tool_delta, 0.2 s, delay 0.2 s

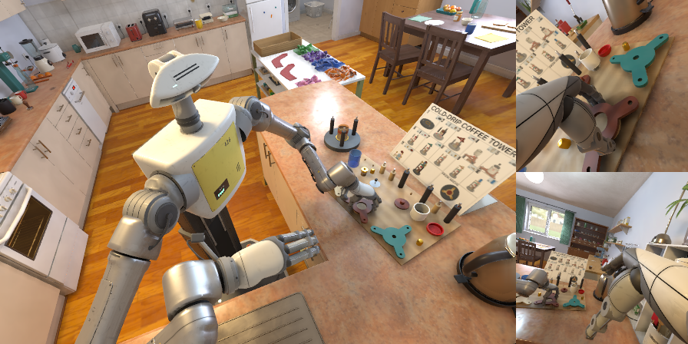R -1 511 257, 44 77 46, 85 -52 5, 104, tips 9 -10 133, 25 112 135, 7 113 135, -11 113 131. L 336 898 610, 0 100 1, -99 0 10, 72, tips 12 -8 134, 25 -93 136, 7 -98 135, -11 -43 65. Base. Camera 927, -9 71 70, 99 13 0

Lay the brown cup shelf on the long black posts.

R500500500t500500500i500500500m500500500r500500500 L483501469500500500485t501471496i499512500m500518498r500499496 B500500500
